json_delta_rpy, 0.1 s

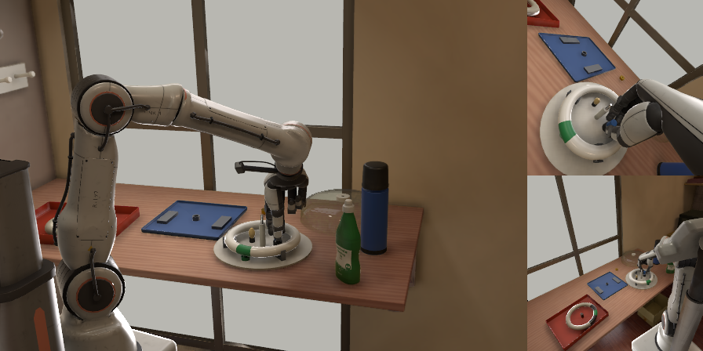R 517 -195 824, -2 1 -100, 87 50 -1, 9, tips 21 49 176, 34 78 178, 9 81 178, -14 57 93, -31 56 84. Base. Camera -749 -806 1433, 85 43 -31, 44 -90 -3

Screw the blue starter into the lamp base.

{"arm": {"position": {"x": 0.1, "y": 0.4, "z": 0.1}, "rotation": {"roll": -0.2, "pitch": -0.1, "yaw": -6.2}, "grip": 0.00, "little": {"little_x": -0.2, "little_y": 0.0, "little_z": -1.0}}}
